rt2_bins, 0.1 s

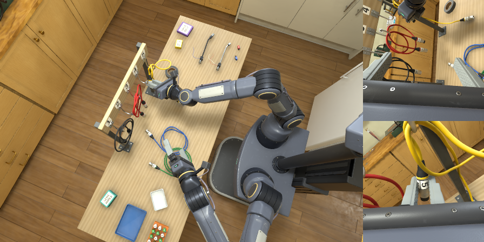R 716 -93 273, 92 -16 -35, -32 -84 -45, 17. L 487 158 335, 64 -66 -39, -53 -1 -85, 110. Base. Camera 403 282 1222, 11 -26 -96, -93 -37 -1

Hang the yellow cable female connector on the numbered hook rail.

0 129 128 122 121 128 128 255 128 128 128 128 128 128 0 128 128 128
